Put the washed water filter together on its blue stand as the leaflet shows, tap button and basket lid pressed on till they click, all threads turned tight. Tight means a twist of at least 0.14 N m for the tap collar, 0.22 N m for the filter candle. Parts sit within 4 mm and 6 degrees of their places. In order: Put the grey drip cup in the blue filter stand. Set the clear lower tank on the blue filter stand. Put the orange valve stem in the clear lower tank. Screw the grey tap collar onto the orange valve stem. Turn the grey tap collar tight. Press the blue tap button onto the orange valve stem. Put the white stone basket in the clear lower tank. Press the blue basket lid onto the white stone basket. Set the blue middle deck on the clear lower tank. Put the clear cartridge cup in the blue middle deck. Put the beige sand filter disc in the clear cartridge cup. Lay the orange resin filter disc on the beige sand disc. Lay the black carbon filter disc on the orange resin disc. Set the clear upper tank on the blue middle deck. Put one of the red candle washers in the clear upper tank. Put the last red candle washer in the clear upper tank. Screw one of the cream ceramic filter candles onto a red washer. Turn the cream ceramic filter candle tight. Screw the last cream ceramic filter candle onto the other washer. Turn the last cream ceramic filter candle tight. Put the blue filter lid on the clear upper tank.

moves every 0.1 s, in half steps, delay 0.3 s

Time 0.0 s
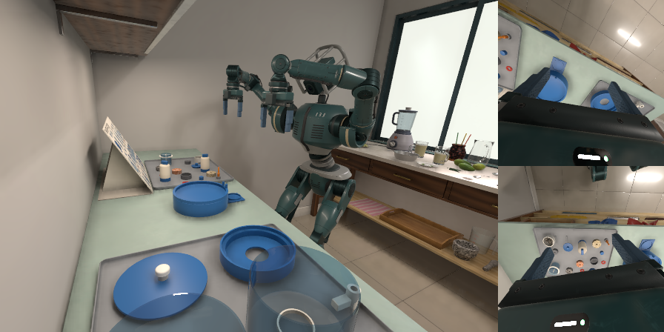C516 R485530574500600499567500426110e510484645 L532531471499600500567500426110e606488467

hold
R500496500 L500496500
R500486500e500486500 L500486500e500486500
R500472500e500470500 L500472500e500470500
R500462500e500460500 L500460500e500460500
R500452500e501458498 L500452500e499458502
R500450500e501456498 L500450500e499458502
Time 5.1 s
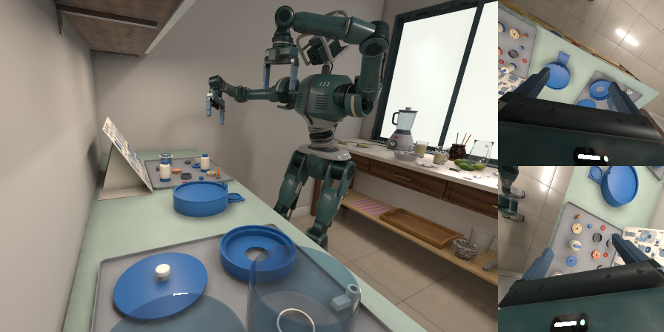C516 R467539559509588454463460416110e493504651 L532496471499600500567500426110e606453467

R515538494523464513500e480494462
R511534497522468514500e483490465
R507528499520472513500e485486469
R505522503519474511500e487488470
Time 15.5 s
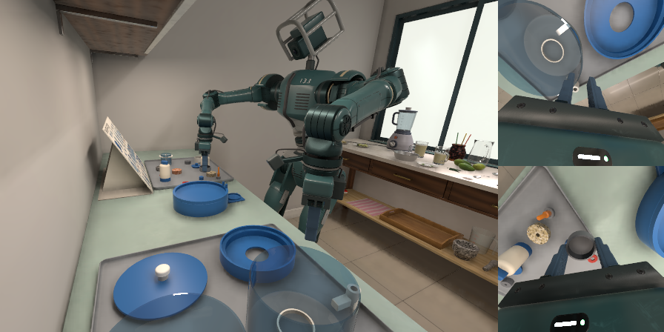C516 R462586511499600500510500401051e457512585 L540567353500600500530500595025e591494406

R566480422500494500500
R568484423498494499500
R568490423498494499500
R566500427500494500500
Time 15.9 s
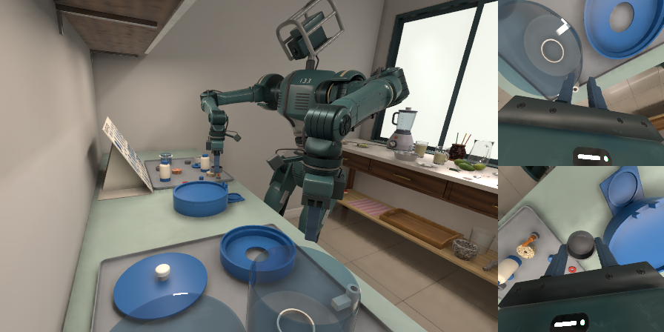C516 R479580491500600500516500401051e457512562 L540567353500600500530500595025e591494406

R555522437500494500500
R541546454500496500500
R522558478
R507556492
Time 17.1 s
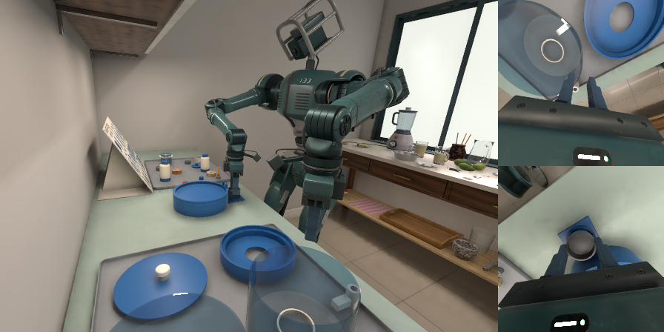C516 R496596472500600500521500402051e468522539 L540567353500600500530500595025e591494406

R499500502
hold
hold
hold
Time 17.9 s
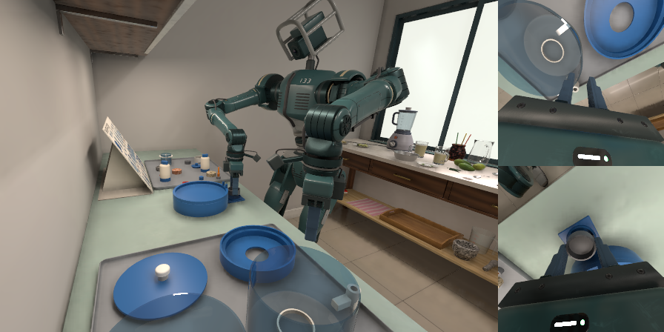C516 R496596472500600500521500402051e467522540 L540567353500600500530500595025e591494406

R500510500
R500510500500500500500
R500508500
R501508498
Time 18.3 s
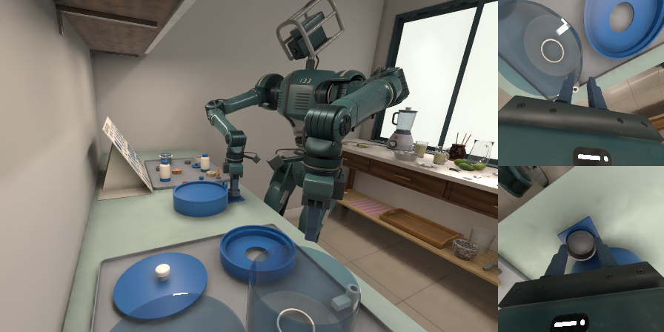C516 R496597472501600500522500402051e468523540 L540567353500600500530500595025e591494406

R500508500
R500508500
R500500500
hold
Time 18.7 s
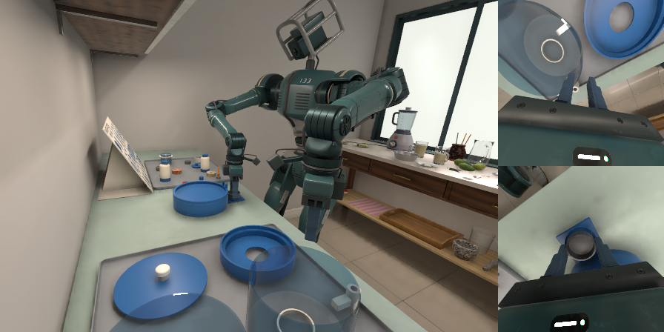C516 R496600472501600500521500402051e469524539 L540567353500600500530500595025e591494406

hold
hold
hold
hold
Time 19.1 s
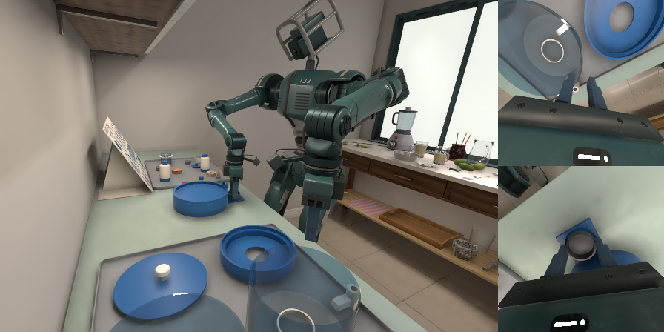C516 R496600472500600500521500402051e468524539 L540567353500600500530500595025e591494406

R500500500500500500513 L500502500
L498510499
R500496500 L496518500
R500480500 L497516501
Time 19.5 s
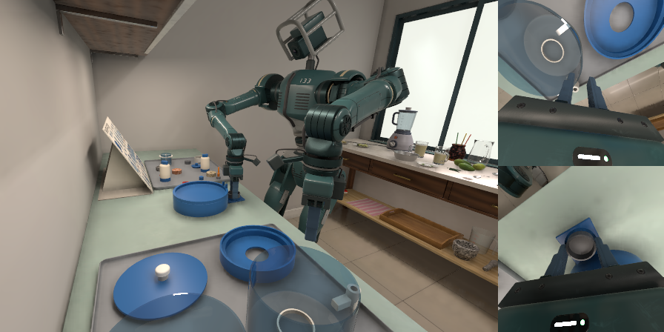C516 R496600472501600500521500402057e469524539 L540567353500600500530500595025e591494406

R499456502 L500510500
R500432504
R497422514500500500460
R487440545499500502460
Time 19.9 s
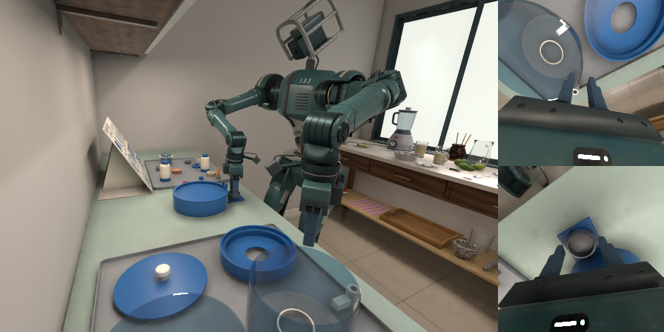C516 R496596472501600500521500402064e468524539 L540570353500600500530500595025e590496406

R475466578499500502465 L500500500
R470484595
R469496602
R468500603
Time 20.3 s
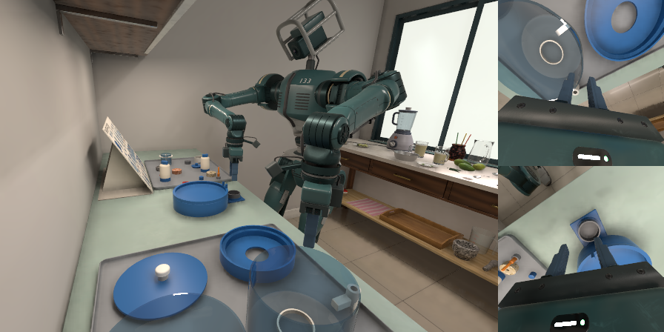C516 R494582480499600499521499402044e463516545 L540570353499600500530500595025e589496406

R469502602503498499500
R469500602
R469500602
R471500594
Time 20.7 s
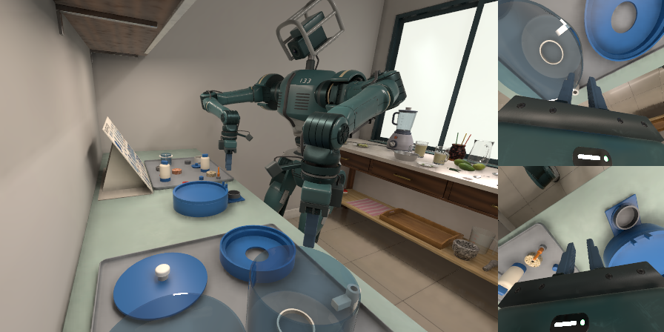C516 R486581505499600499522499402023e456512573 L540570353500600500530500595025e589496406

R475500582
R481500563
R487500543
R495500522
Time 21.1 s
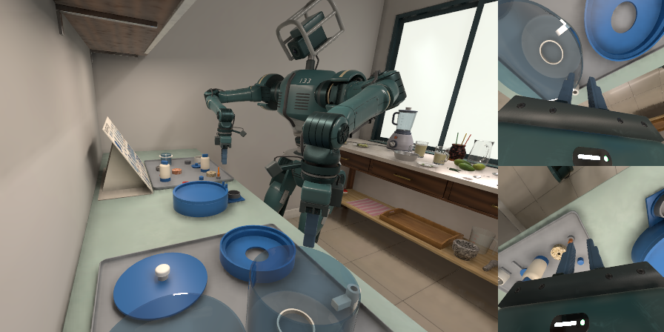C516 R480581525500600499522499403023e459509596 L540570353500600500530500595025e589496406

hold
hold
R498500499 L497520501
L497542501
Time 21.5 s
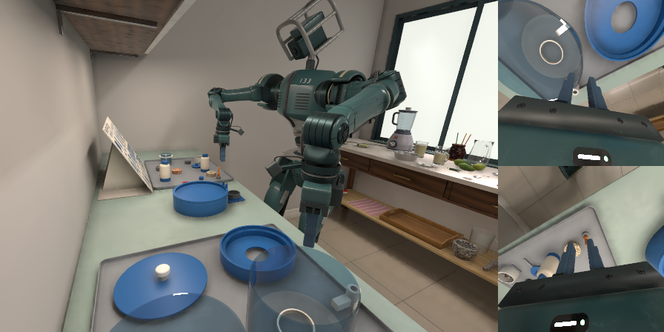C516 R478581531500600500522500403023e461508603 L540570353500600500530500595025e589496406

L497550501499498502500
L500548500
L500536500500500500500
L500522500
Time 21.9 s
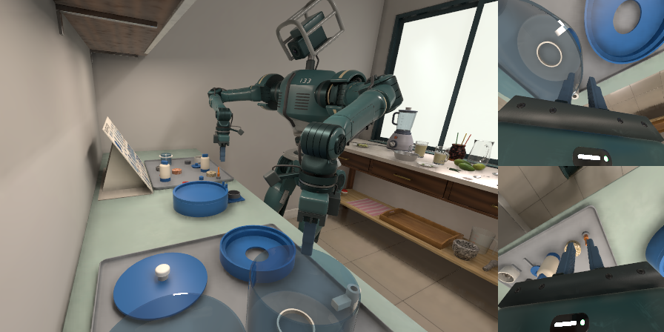C516 R478581531500600500522500403023e461508602 L539576353499600500530500595025e588498407

L499510502
L500502500
hold
L500500500500500500475
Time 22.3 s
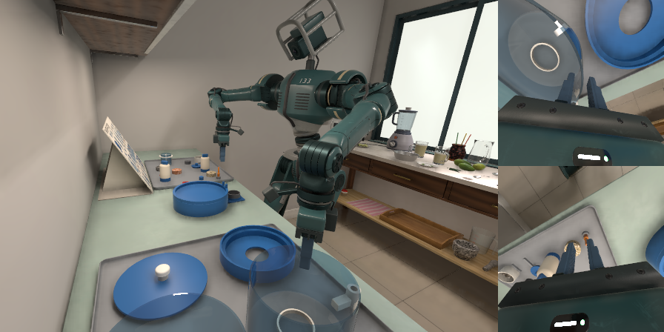C516 R478581531499600500522500403023e461508602 L539583354499600500530500595025e586503407

hold
hold
hold
hold
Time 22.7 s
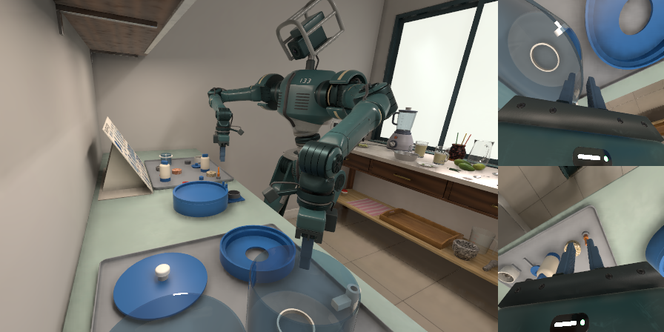C516 R478581531499600500522500403023e461508602 L539583354499600500530500595014e586503407

hold
hold
hold
L500478500
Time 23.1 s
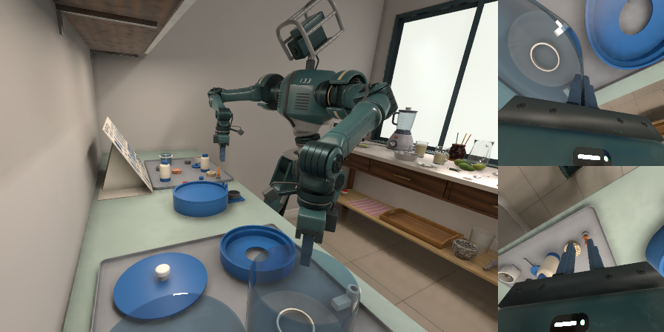C516 R478581531499600500522500403023e461508602 L539583354499600500530500595004e586503407

L500454500
L497434501
L491430511
L479440534
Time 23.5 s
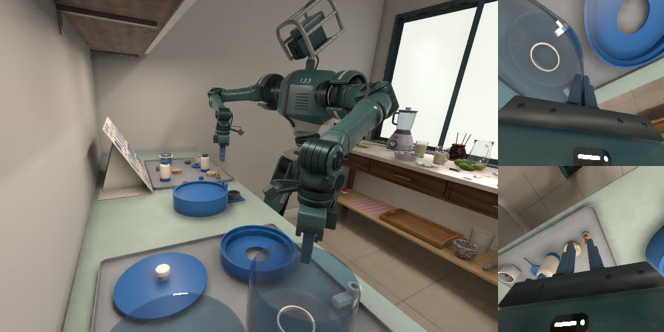C516 R478581531500600500522500403023e461508602 L539578354499600501530500595004e587501407

L465458563
L456474583500498500500e513466501
L449486593e501472503
L448492595499498502500e492478502
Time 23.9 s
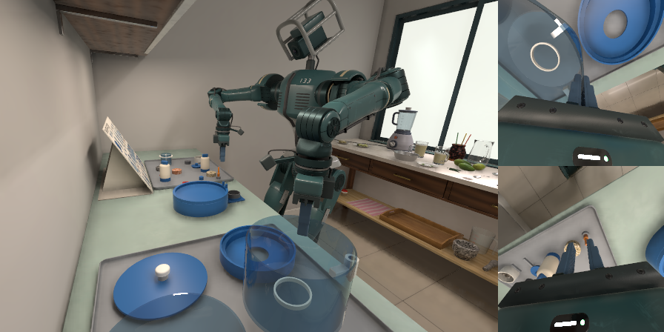C516 R478581531500600500522500403023e461508602 L535566362499600500530500595004e592492406

L448492595499498502500e482480504
L448490595
L448492595499498502500
L447492596
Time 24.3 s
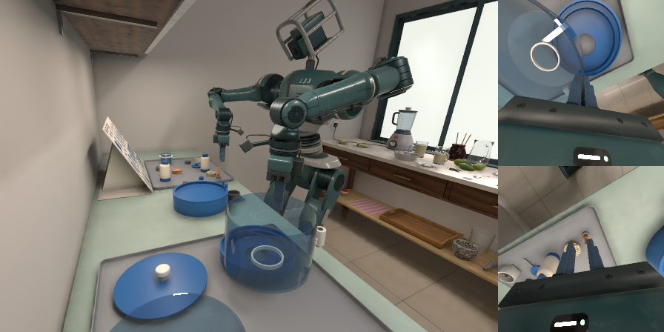C516 R478581531499600500522500403023e461508602 L524564383499600501528500596004e591487407

L448490595498498499500
L446490594
L448492595e445482520
L448492595499498502500e444482524
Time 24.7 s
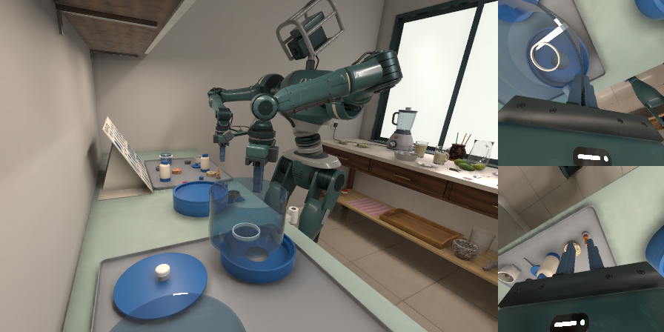C516 R478581531499600500522500403023e461508602 L513563401499600501526500596004e586485408

L449492593e442486527
L448494595
L448494595499498502500
L448496595
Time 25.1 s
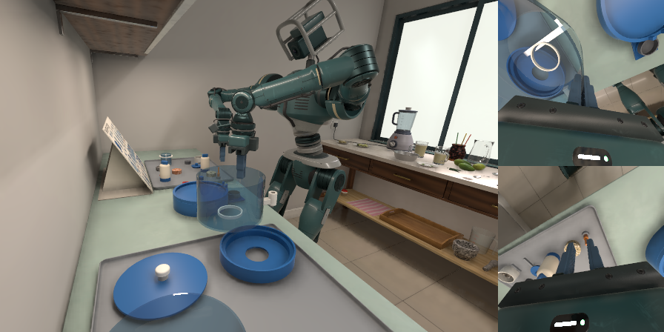C516 R478581531499600500522500403023e461508602 L501562422500600501525500597004e573482413

L448496595497498501500
L450498595
L448498595e433500559
L448498595499498502500e437500564
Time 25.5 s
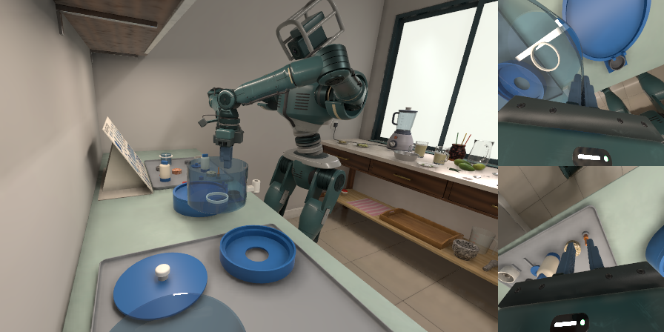C516 R478581531499600500522500403023e461508602 L488561446500600501523500597004e555481423

L450498591
L456498579
L465498563499498502500
L479504539
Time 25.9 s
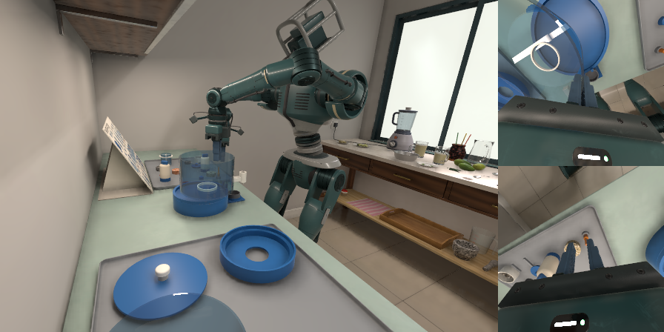C516 R478581531499600500522500403023e461508602 L478561465500600501522499598004e544482433

L488510521
L496512507
L499508502
L500502500
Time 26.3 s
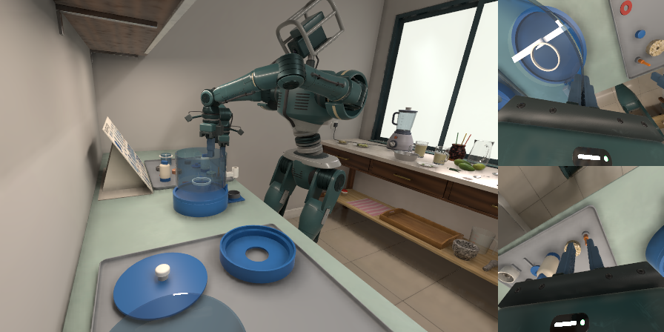C516 R478581531499600500522500403023e461508602 L471562477499600501521499598004e535485444

L500500500496500500500
hold
hold
hold
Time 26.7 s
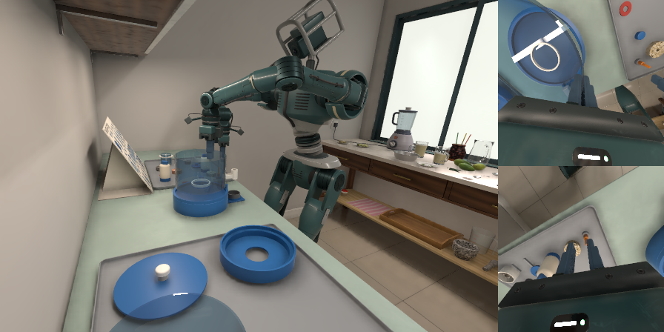C516 R478581531500600500522500403023e461508602 L471564478499600501521499598004e535486445

hold
hold
hold
L501502498
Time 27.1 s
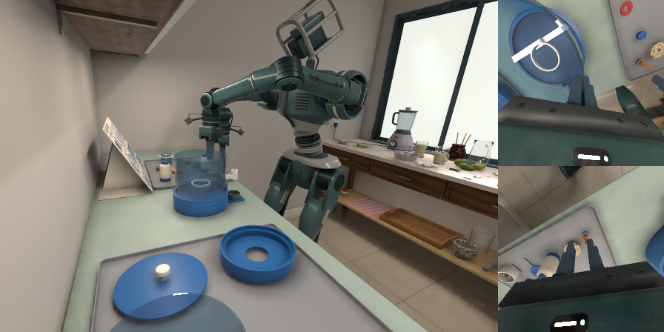C516 R478581531500600500522500403023e461508602 L471564478499600500521500598004e535486445

L499506497497498501500
L499508497
L498508499
L500508500
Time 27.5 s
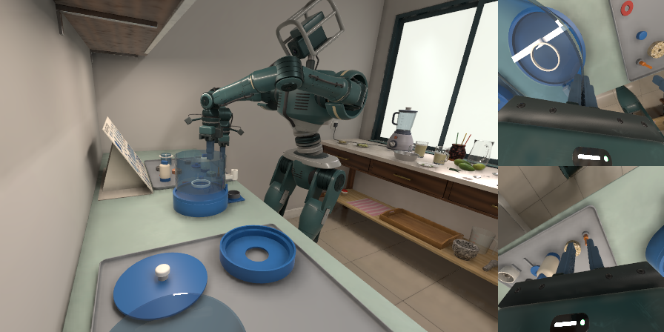C516 R478581531500600500522500403023e461508602 L471565477499600500521500598004e535486445

L500508500
L501508498
L501506498
L500506500498498499500
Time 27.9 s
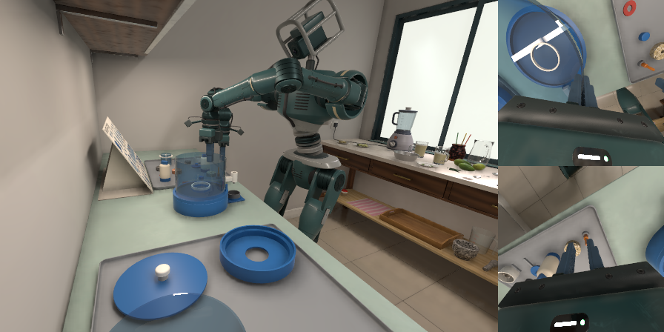C516 R478581531500600500522500403023e461508602 L471567477499600500520500598004e535487445

L500508500
L500508500
L500508500
L500508500
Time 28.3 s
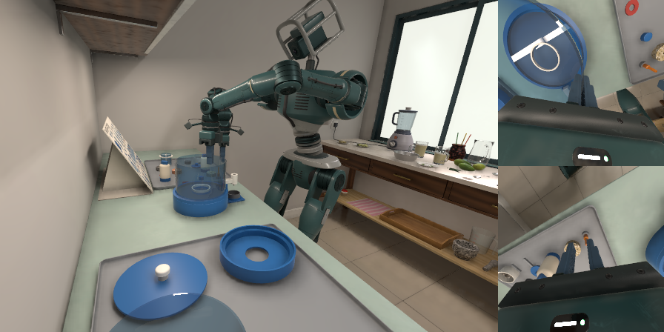C516 R478581531500600500522500403023e461508602 L471569477500600500519500598004e534489445

L500506500
L500504500
hold
L500498500
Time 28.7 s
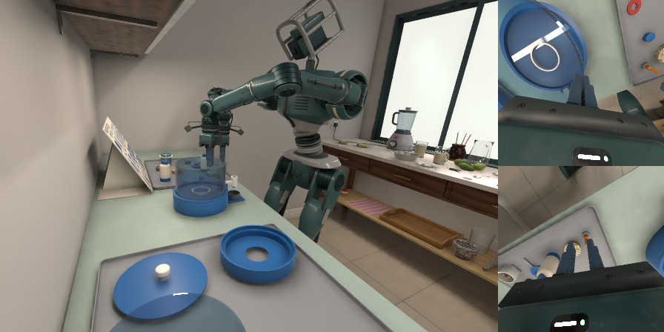C516 R478581531499600500522500403023e461508602 L471571477499600500519500598004e534490446

hold
hold
hold
hold
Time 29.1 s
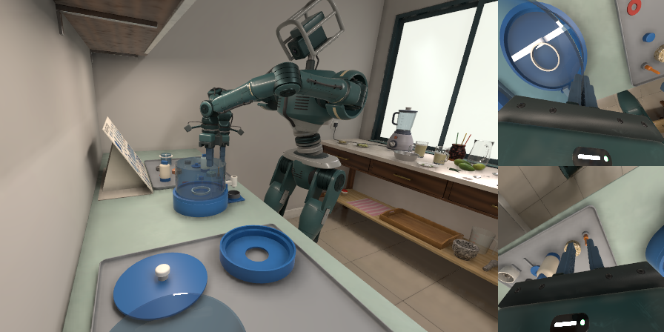C516 R478581531500600500522500403023e461508602 L471571477499600500519500598004e534490446

hold
R494500494500510500500 L500498500497500501518
R485500490500522500500 L500496500500500500500
R486502488500526500500 L502480501
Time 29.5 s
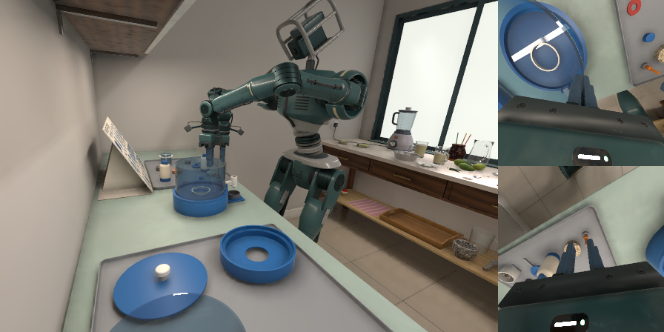C516 R478581531500600500522500403023e461508602 L471571477499600500519500598004e534490446

R490506490498522499500 L503458499
R492510493498514499500 L501436498
R493514496 L504428493500502500500
R496512498 L521448475500506500500
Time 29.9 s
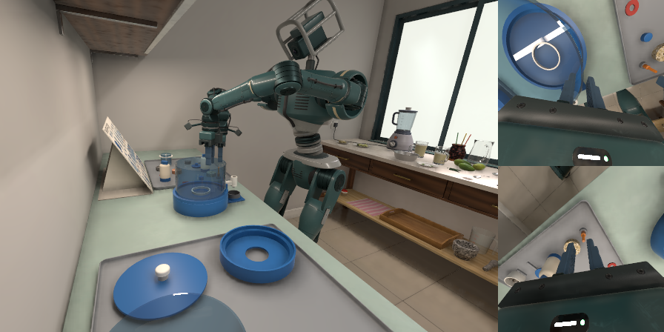C516 R475581529500600499505499400023e460509601 L471566477499600500519500598022e535487445

R500508500 L539476451500510500515
L552498431500516500500
L562508417501520498500
L566512413501520498500
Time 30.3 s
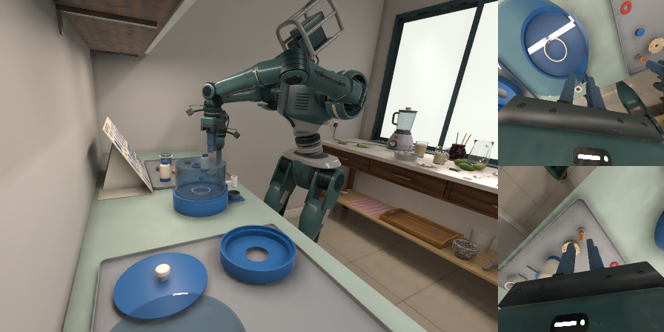C516 R474584528500600499503499400023e460510600 L476555471499600500523501597024e540480439

L565514415500518500500
L563520416498518499500e567500448
L563526418498518499500e566504454
L562534420500518500500e567512457
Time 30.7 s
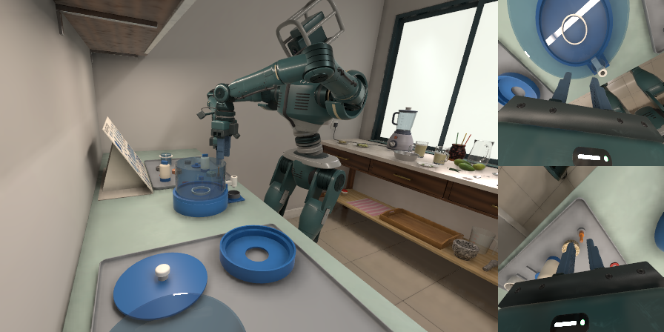C516 R474584528500600499503499400023e460510600 L490558453498600500538500593037e555480423

L562540420501518498500
L561542419501518498500
L560542421498518499500
L560542421498518499500
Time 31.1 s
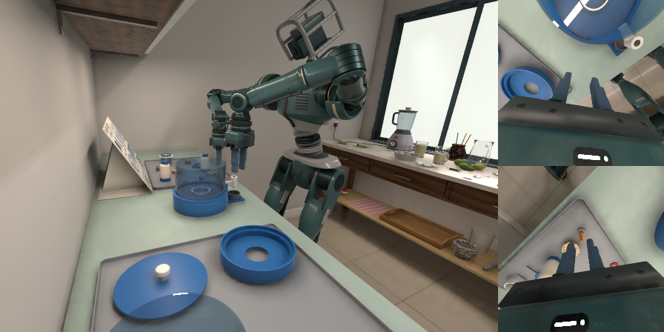C516 R474584528500600499503499400023e460510600 L504565435499600500550501586037e571482414

L560542421500518500500
L561542419500518500500
L560540421500518500500
L556538428500516500500e553530491
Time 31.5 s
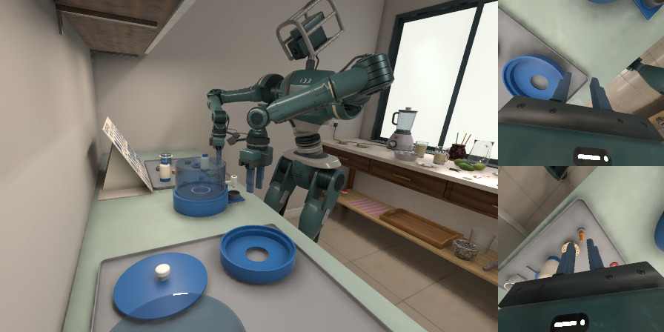C516 R474584528500600499503499400023e460510600 L515573419499600500561501579037e581486409

L550536434500514500500e547528494
L539526451498510499500
L526516466498508499500
L512508482
